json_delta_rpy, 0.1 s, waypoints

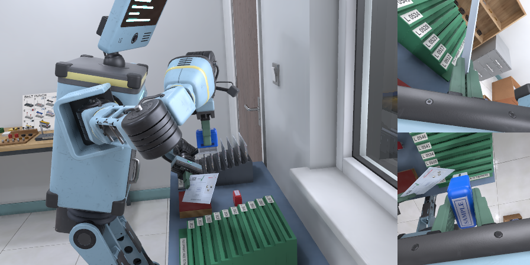R 321 -270 371, 0 1 -100, -1 -100 -1, 26. L 258 -41 136, 2 -95 -31, -82 -19 53, 0. Base. Camera 260 -1280 681, 4 96 -27, 99 -6 -8

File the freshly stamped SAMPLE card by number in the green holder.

{"right": {"position": {"x": -1.0, "y": 0.1, "z": -0.3}, "rotation": {"roll": 0.0, "pitch": -0.1, "yaw": 0.0}, "grip": 0.00}, "left": {"position": {"x": 27.4, "y": -41.8, "z": 0.0}, "rotation": {"roll": 7.9, "pitch": -8.8, "yaw": -7.5}}, "base": {"forward": 0.3, "left": -0.4, "turn_left": 0.0}}
